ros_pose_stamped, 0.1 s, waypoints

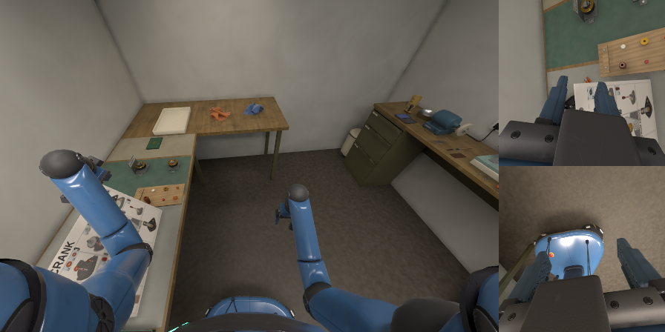R 462 -173 62, 0 0 -100, 0 -100 0, 94. L 508 563 332, 50 41 -76, -12 -84 -53, 40. Base. Camera 110 1 803, 69 1 -72, 1 -100 0
right_pose: {position: {x: 0.4617, y: -0.1731, z: 0.0617}, orientation: {x: 1.000, y: 0.000, z: 0.000, w: 0.000}}
right_gripper: {position: 0.0940}
left_pose: {position: {x: 0.5079, y: 0.5627, z: 0.3319}, orientation: {x: -0.930, y: 0.127, z: -0.235, w: 0.251}}
left_gripper: {position: 0.0397}
base: {forward: 0.0000, left: 0.0000, turn_left: 0.000}

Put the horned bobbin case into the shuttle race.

right_pose: {position: {x: 0.4621, y: -0.1732, z: 0.0615}, orientation: {x: 1.000, y: 0.000, z: 0.000, w: 0.000}}
left_pose: {position: {x: 0.5082, y: 0.5629, z: 0.3311}, orientation: {x: -0.931, y: 0.130, z: -0.231, w: 0.250}}
base: {forward: -0.0760, left: 0.0234, turn_left: -0.019}
